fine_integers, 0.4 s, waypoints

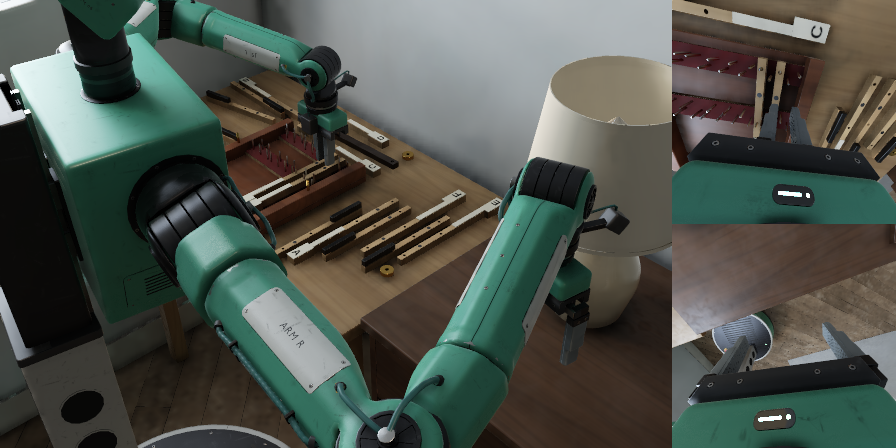R 416 -479 1058, 0 0 -100, 0 -100 0, 110. L 516 295 861, 0 0 -100, 17 -98 0, 18. Base. Camera -146 -1037 1824, 36 71 -61, 87 -49 -5
41561,-47877,105847,-31415,-9,42,11000,51569,29472,86053,-31256,-2731,12,1835,0,0,0

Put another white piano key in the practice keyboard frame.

41653,-47949,105776,-31405,-9,58,11000,54022,15678,86559,-31244,-2711,69,1835,-3,1,1
